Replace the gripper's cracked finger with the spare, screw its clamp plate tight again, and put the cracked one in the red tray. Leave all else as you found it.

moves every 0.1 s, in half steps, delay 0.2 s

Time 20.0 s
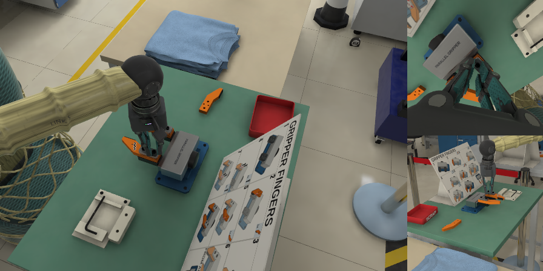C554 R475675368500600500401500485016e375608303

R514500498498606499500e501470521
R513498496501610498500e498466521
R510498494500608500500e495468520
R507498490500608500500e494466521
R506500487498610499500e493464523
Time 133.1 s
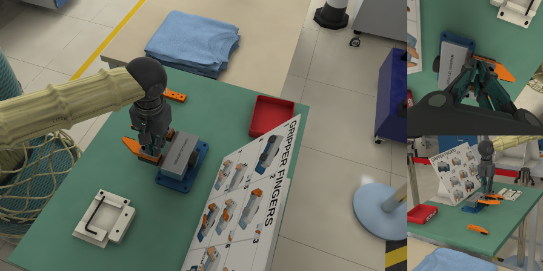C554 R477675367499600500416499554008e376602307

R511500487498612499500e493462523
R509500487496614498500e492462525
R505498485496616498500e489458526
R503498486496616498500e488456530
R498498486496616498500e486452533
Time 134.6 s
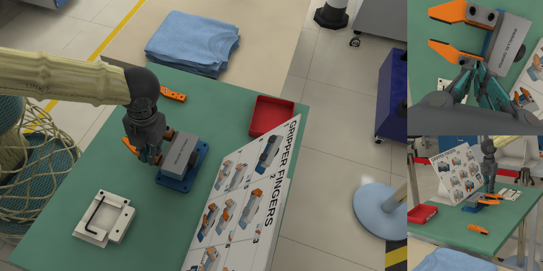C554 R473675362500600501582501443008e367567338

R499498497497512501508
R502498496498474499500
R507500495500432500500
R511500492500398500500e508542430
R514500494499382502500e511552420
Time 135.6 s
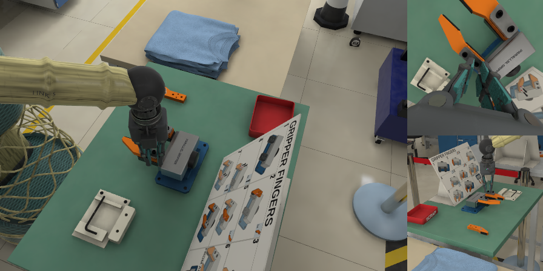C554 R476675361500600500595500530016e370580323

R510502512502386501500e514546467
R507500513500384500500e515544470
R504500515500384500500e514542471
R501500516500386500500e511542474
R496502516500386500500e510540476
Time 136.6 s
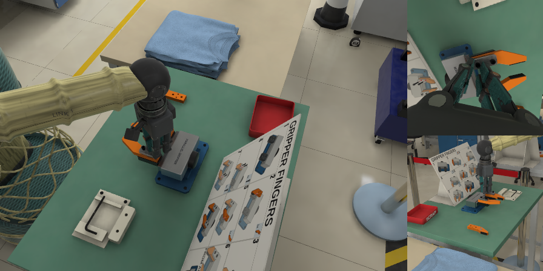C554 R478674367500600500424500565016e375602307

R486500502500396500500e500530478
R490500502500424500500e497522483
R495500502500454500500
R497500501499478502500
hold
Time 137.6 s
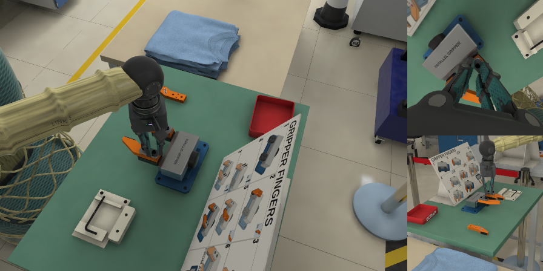C554 R475675368500600499401500487011e375607303

R515498496501606498500e499470520
R514498494498608499500e499466524
R513498491498610499500e496466522
R512498490498612499500e495464524
R509498487498614499500e494460526
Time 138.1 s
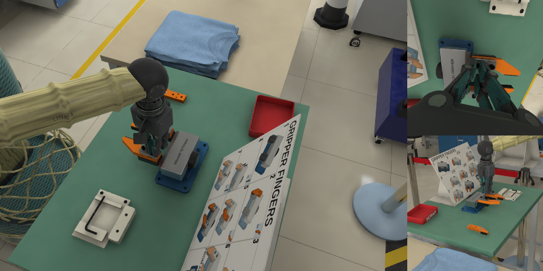C554 R477675367499600501428499569008e375600308

R507498486496616498500e491458527
R503498486496616498500e490458529
R501498485498616499500e488456530
R498498486498614499500e488454534
R496498487497614501500e487452536
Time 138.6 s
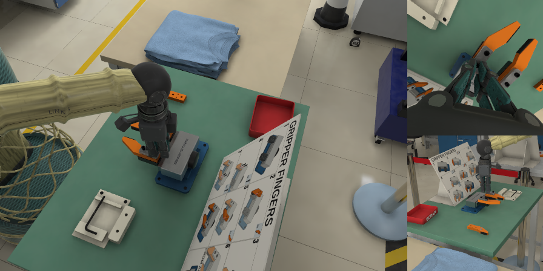C554 R478675363500600501526499597008e373590315

R492498489497614501500e485450539
R491496491496616500500e484448546
R487496494496616500500e486448551
R486496497498616499500e485446557
R487496500498618499500e487446567
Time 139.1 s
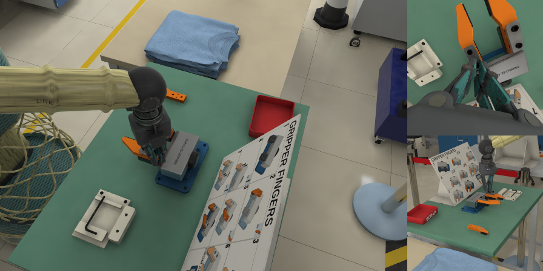C554 R476675361500600501597500524008e369577325

R487496504497622501500e489448575
R488496505497612501500e493454577
R493496505498584499500
R496496503500548500510e497476552
R501496498500506500508
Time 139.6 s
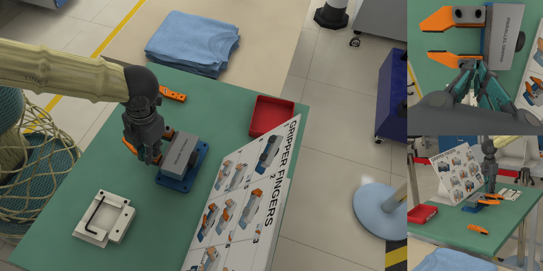C554 R472675362500600500569500427008e367565343

R502498496498468499500
R506500492500426500500e503524448
R511500492499394502500e509542424
R514502494500382500500e511550423
R514502498502380501500e512552430
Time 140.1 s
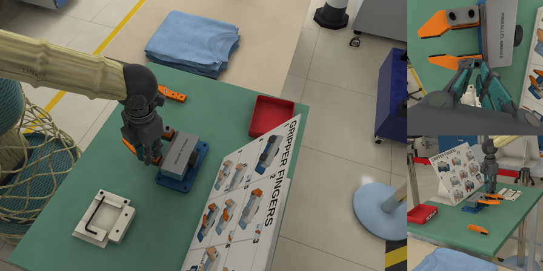C554 R473674361500600500585500447016e367568336

R514500503502382501500e514552440
R515500505500384500500e517552448
R514502507500386500500e516550454
R511500510500386500500e515548461
R507500513500386500500e515546465
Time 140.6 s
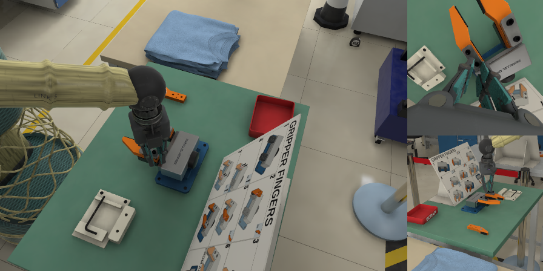C554 R477674361500600500586500552016e371582321

R506500514500384500500e515546470
R504500515502386501500e513542473
R501502516502386501500e513542473
R497500514500386500500e511538474
R493502514500386500500e508538475
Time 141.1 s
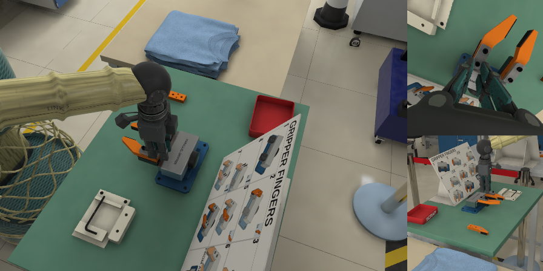C554 R479674364500600500496500600016e374594312

R492500512500388500500e505536476
R490500511500390500500e504534478
R487500507500390500500e502530479
R487500504499390502500e500532478
R487500503502400501500e500532478
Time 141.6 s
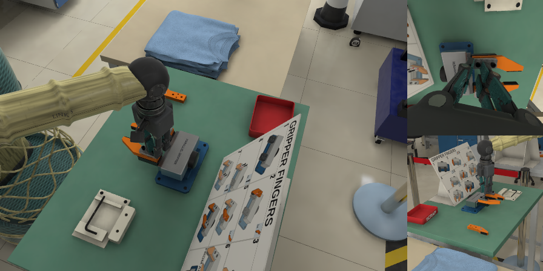C554 R477675367500600500411500546016e375603306

R490500502502426501500e499522484
R496500500500460500484e500512491
R499500502500498500500
R504500502500534500500
R511500501500572500500e503478517
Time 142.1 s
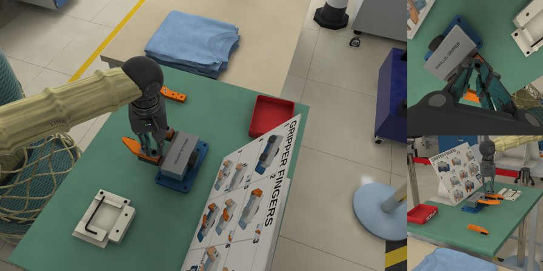C554 R474675368500600500402500483009e375608302

R513500500500598500500e503474521
R515500496500608500500e501470525
R514500494498612499500e500466527
R513500491498612499500e498464526
R512500490498614499500e496464525
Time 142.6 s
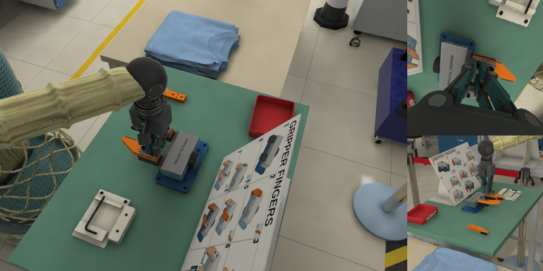C554 R477675367499600501417499556008e375601308

R510500489496614498500e494462526
R507500486496616498500e493460528
R504500484498616499500e488458528
R501500485498616499500e487456531
R498498486496616498500e488454534
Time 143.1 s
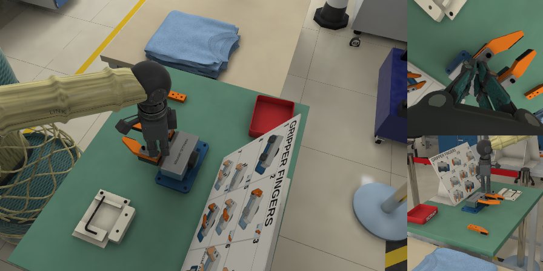C554 R478675364500600501508499600008e373591314

R496498487496616498500e486452538
R493498487498616499500e486448542
R491498491497616501500e485448548
R487498494497616501500e487448554
R488498496497618501500e487446563
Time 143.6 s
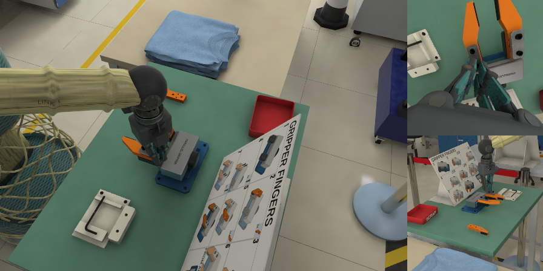C554 R476675361500600501591499541008e369579324

R487498500497622501500e488446570
R487498503497624501500e490448578
R488498505497610501500e491456576
R493498505498580499500e495468560
R496498503498546499500e497482537
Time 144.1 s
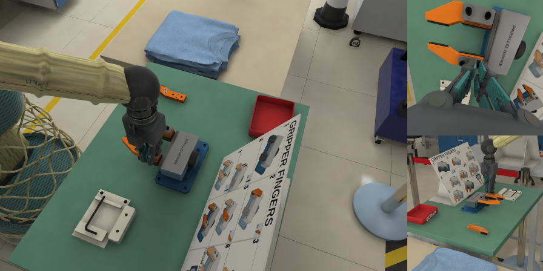C554 R473675362500600501578500438008e367566341

R498498499500520500500
hold
R501498498
hold
R501498498500494500510
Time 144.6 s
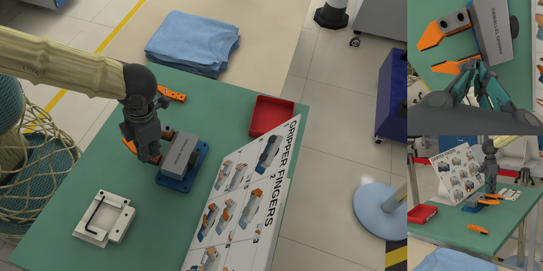C554 R472675362500600500557500418009e366563346

R502498496500480500507
R504498496500456500500
R510500494500418500500e504532442
R512498495500392500500e506544425
R514490494500384500500e505546427
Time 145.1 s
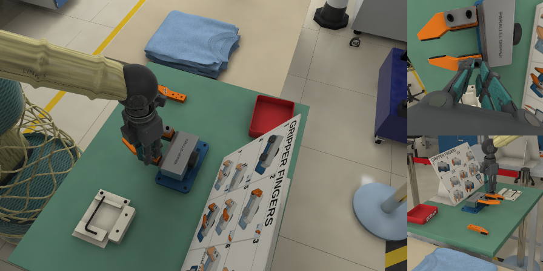C554 R473674362500600500581500442016e367567339

R514480498500386500500e507544436
R513480504500386500500e510544445
R508486506502384501500e511544452
R494494517501382503500e505540453
R477498524500380500500e498536454
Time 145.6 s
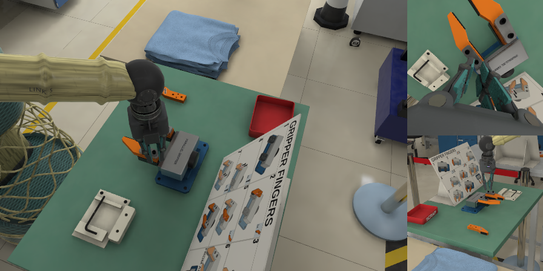C554 R476670361500600500590500544016e369579322

R463500524500380500500e489532450
R458500517500382500500e485532450
R459500506501384503500e484534447
R462500499501386503500e485538450
R479500494502390501500e493542456
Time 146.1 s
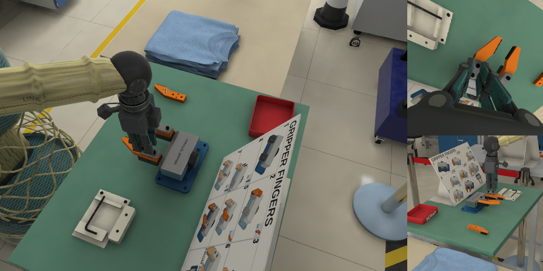C554 R467670366500600500500500600016e366588309

R497500492502394501500e504544466
R509506491501396503500
R511514492499396502500e515546479
R512518495500396500500e515550479
R513518496500396500500e517546484
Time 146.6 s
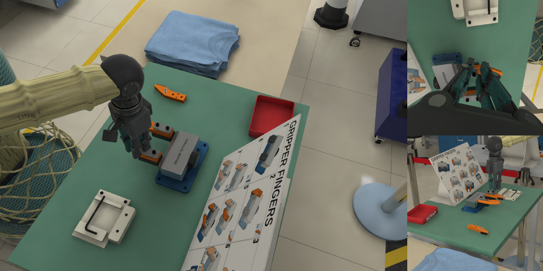C554 R466671364500600500416500554016e366599300

R513516497500402500500e515540487
R508510502500424500500e511528492
R505504503500456500484
R499500502500496500500
R496498500500532500500
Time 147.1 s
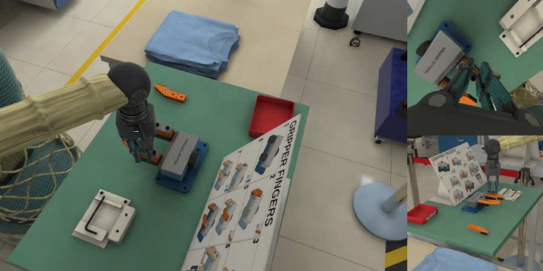C554 R469675363500600500402500482012e370608298

R493498501500568500500e491480504
R490498502500592500500
R488498505498604499500e487464512
R489498508498608499500e488462514
R493498510500606500500e488460519
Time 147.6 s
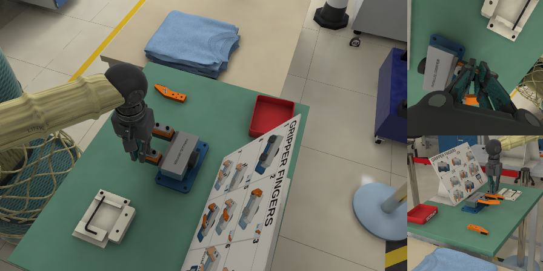C554 R466675363500600500410500543008e367602299

R495498511500606500500e490458524
R498498513498608499500e492456530
R500498513499610497500e493454532
R502498514499612497500e495452538
R507498513498610499500e498452544
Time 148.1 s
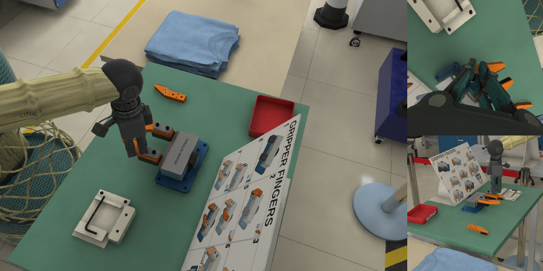C554 R464675366499600500486500599008e365591306

R510498512498610499500e498452548
R513498511499614497500e497450555
R513498509497616496500e499450560
R517498506496618498500e501448565
R519498503496620498500e501450570
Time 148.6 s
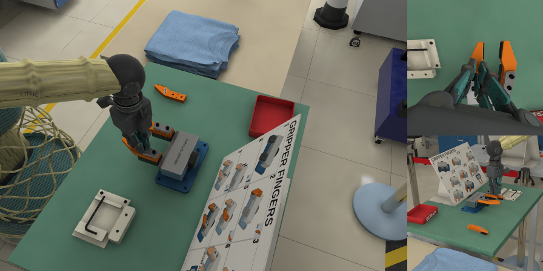C554 R465675370499600501578500563008e365579319

R518498500497622496500e501450574
R518496495497622496500e501452579
R517496493496622498500e501456583
R514496489496622498500e502460586
R510496489496600498500e502468572
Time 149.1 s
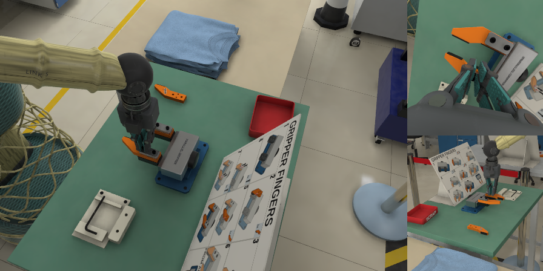C554 R469675371499600501591501458008e366567338

R504496491496564498510e500474563
R501496494496522500508e500484540
R498496499497486501500
R496500504500444500500
R490502506500406500500e495522437
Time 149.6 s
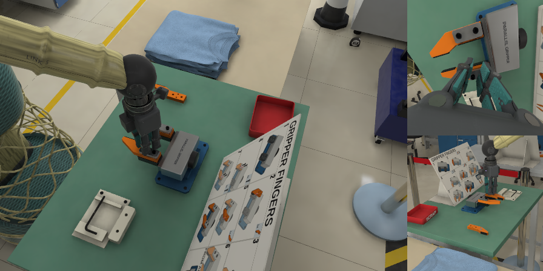C554 R471674369500600500564500423016e367563348

R487500507500384500500e496532422
R487500504500380500500e495538420
R484500501500380500500e494542421
R484500496502380501500e495546424
R487500496501382503500e498548428
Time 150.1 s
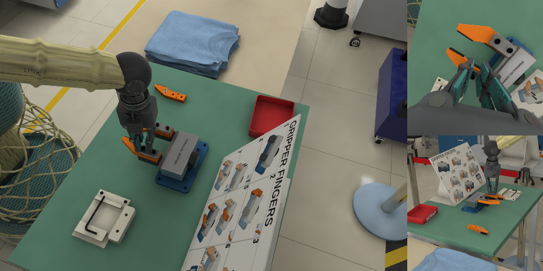C554 R467675371500600500599500514016e365571330

R488500492499386502500e499548435
R491500491500388500500e499548439
R493500487502390501500e500548446
R496500487501390503500e502548452
R499502488499390502500e504550455
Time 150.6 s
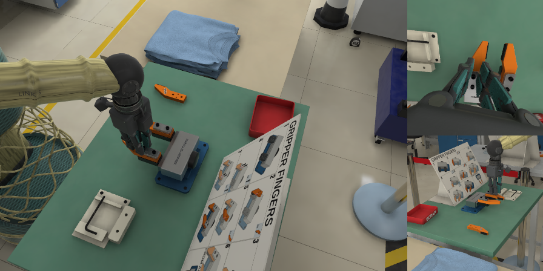C554 R464674368500600500535500594016e364584312

R502502487500392500500e504548460
R504500487502394501500e505544467
R506500487502396501500e507542472
R509500491500394500500e510542476
R510502494500394500500e512542479
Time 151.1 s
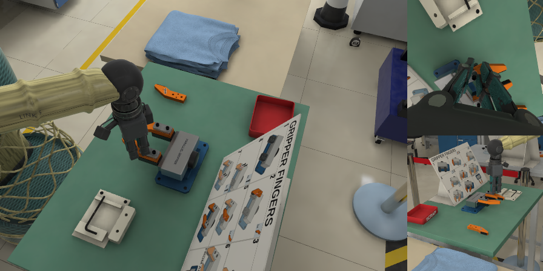C554 R465674364500600500440500580016e366596302

R512500495500396500500e512540484
R513500497500396500500e515538487
R512500499500406500500e513532491
R508500502500432500500e512522495
R505500503500460500500
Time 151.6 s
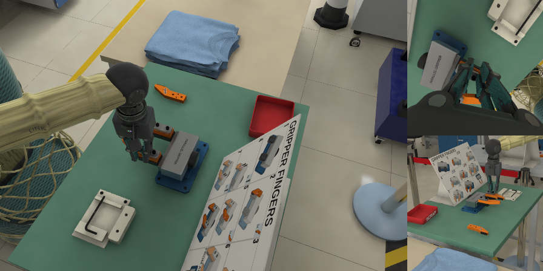C554 R468675363500600500400500497016e369606298

R502500501500482500500
hold
hold
R500500500500500500500
hold
hold
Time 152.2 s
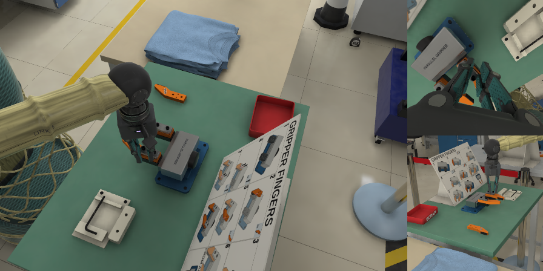C554 R469675363500600500402500479016e370608297

R497498501500516500483
R495498502500536500500
R490498502500566500500e490478506
R489500504498590499500e487474507
R488498505498602499500e487466512
R489498508500606500500e489462517
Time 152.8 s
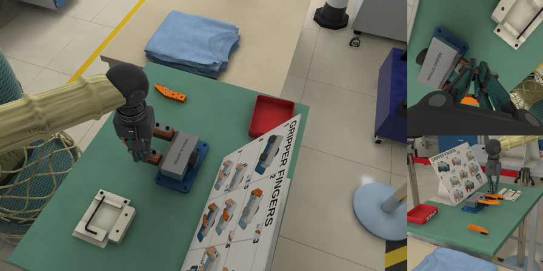C554 R467675363500600500403500523009e368604298

R493498510500606500500e489458521
R495498511500604500500e492458525
R498498513500606500500e494456530
R500498513498608499500e494454535
R504498515498610499500e496454538
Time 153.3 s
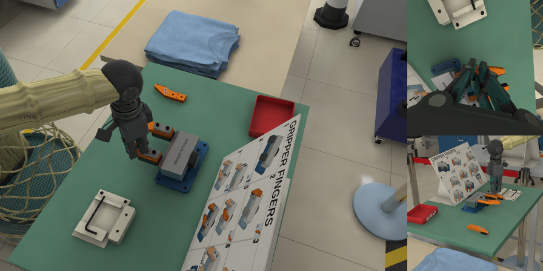C554 R464675366499600500465499594008e365593304

R506498514499610497500e496452543
R509498513499610497500e498452548
R512498513499612497500e500452554
R515498510498614499500e502450559
R516498508498616499500e503450566
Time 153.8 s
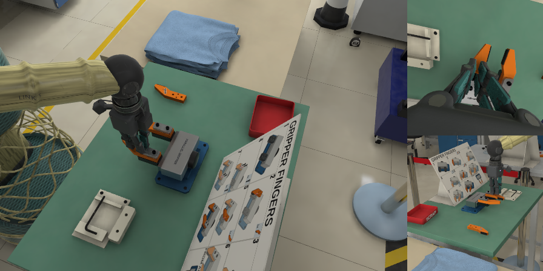C554 R464675370499600501561500579008e365581316

R518498504497618496500e500450572
R518498500496620498500e500452576
R517498497496620498500e503454580
R516498495496622498500e503456584
R515498492496620498500e504460587
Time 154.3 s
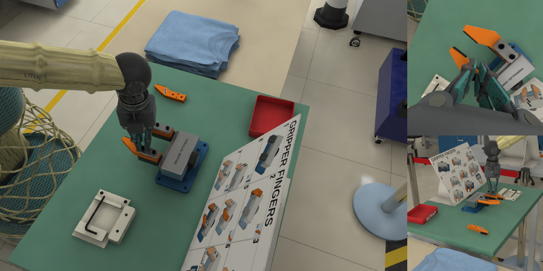C554 R469675371499600501598501481008e366569334

R511498492496598500500e503470575
R506498492496566500510e502476564
R502498496496526498507e499484542
R497498501498488499500
R493498505500446500500
